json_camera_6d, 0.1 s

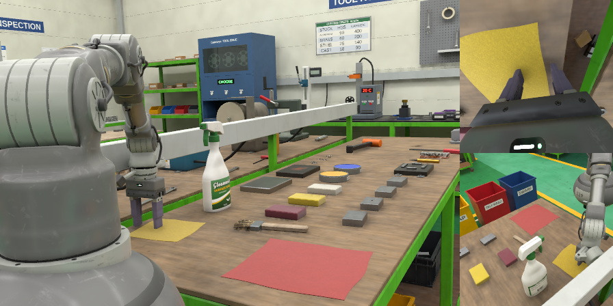R -222 187 1212, 4 99 14, -90 -3 43, 56. Camera 1213, -5 -99 -14
{"arm": {"position": [-0.222, 0.187, 1.212], "rotation": [-0.425, 0.144, -0.894, -0.905, -0.028, 0.426], "gripper": 0.056}}

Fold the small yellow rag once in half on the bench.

{"arm": {"position": [-0.222, 0.193, 1.213], "rotation": [-0.425, 0.150, -0.893, -0.904, -0.010, 0.428], "gripper": 0.056}}
